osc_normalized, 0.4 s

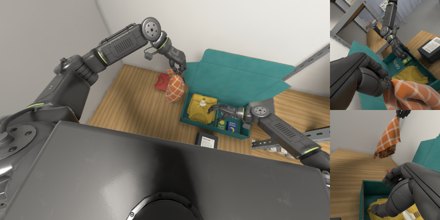R 380 -219 987, -22 49 -84, 59 76 29, 46, tips 12 10 105, 18 69 105, 3 69 105, -10 69 102, -23 69 93. L 488 18 1174, -2 -14 -99, 9 99 -14, 0, tips 12 -38 102, 17 -47 105, 3 -46 104, -11 -41 102, -23 -43 92. Base. Camera 112 9 1576, 40 7 -91, 18 -98 0

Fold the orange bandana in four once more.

[0.051, 0.174, 0.053, 0.252, 0.241, -0.143, -0.10, 0.000, 0.008, 0.000, 0.000, 0.000, 0.000, 0.000, -0.006, 0.000, 0.000, -0.007, 0.000, 0.005, 0.003, -0.001, -0.005, -0.001, 0.036, 0.000, 0.000, 0.000, 1.00, 0.000, 0.000, 0.000, 0.000, 0.000, 0.000, 0.000, 0.000, 0.000, 0.000, 0.000, 0.000, 0.000, 0.000, 0.000, 0.000, 0.000, 0.000]
